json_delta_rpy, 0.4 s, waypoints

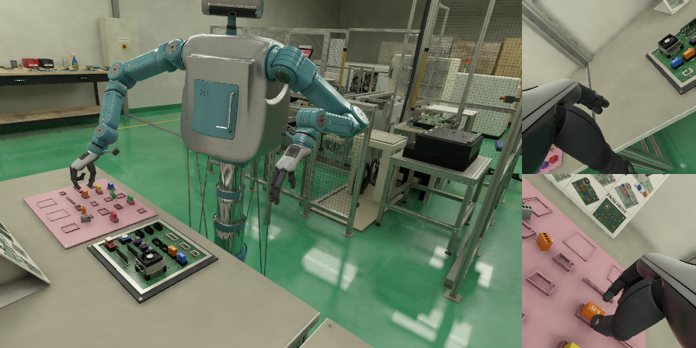R 374 -446 51, 5 -1 -100, 97 -23 5, 13, tips 15 27 124, 16 66 125, 6 44 75. L 256 376 230, 0 0 -100, -100 0 0, 96, tips 15 12 123, 21 -106 124, 4 -106 125. Base. Camera 1015 738 622, -80 -47 -38, -52 85 6

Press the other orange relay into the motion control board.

{"right": {"position": {"x": 0.7, "y": -0.1, "z": -3.4}, "rotation": {"roll": 0.0, "pitch": 0.0, "yaw": -0.1}, "thumb": {"thumb_x": 0.1, "thumb_y": -0.1, "thumb_z": 0.0}, "index": {"index_x": -0.1, "index_y": 0.3, "index_z": 0.0}, "middle": {"middle_x": -0.2, "middle_y": -0.8, "middle_z": -0.6}}, "left": {"position": {"x": -0.4, "y": -0.3, "z": -0.1}}, "base": {"forward": 0.0, "left": 0.1, "turn_left": 0.0}}
